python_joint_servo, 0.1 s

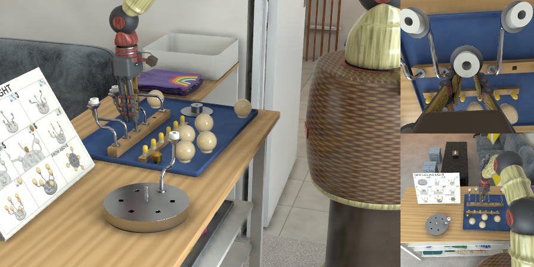R joints 14 50 22 69 0 43 6, 691 -165 944, -6 2 -100, -35 -94 1, 26. Torso joints 411. Base. Camera 436 1673 1602, 3 -93 -36, -100 -3 0
arm.servo_j([0.247, 0.865, 0.387, 1.199, 0.003, 0.744, 0.106])
arm.gripper.move(0.026)
torso.move(0.411)
base.move(0.000, 0.000, 0.000)

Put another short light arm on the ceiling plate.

arm.servo_j([0.247, 0.868, 0.386, 1.197, 0.003, 0.745, 0.106])
arm.gripper.move(0.000)
